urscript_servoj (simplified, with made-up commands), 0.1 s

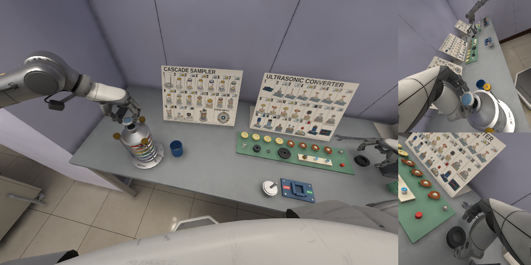R joints -21 70 16 62 104 -50 -50, 314 -853 853, 0 0 -100, 100 -3 0, 71, tips 11 7 134, 25 94 135, 7 95 135, -11 43 71. L joints 58 74 -53 128 101 -56 -20, 520 189 1076, 0 0 -100, -14 99 0, 32, tips 14 -26 134, 25 -74 135, 6 -74 135, -11 -46 60. Torso joints 795. Base. Camera 125 -14 1485, 58 -9 -81, -16 -99 0
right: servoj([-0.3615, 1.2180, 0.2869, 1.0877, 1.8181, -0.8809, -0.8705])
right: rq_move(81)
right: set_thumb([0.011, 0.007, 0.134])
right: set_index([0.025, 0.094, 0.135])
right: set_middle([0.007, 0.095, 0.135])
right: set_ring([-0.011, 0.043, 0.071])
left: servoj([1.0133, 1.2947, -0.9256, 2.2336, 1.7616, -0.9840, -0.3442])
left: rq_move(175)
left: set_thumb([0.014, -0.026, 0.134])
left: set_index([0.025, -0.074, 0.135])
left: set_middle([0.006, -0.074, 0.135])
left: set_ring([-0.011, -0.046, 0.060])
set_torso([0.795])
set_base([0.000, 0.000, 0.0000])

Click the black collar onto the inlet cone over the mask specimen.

right: servoj([-0.3134, 1.1831, 0.2641, 1.0347, 1.8020, -0.8811, -0.9148])
right: rq_move(80)
right: set_ring([-0.011, 0.043, 0.070])
left: servoj([0.9860, 1.2903, -0.9376, 2.2365, 1.7329, -0.9656, -0.3512])
left: rq_move(212)
left: set_thumb([0.012, -0.042, 0.130])
left: set_index([0.024, -0.066, 0.133])
left: set_middle([0.006, -0.067, 0.132])
left: set_ring([-0.011, -0.045, 0.061])
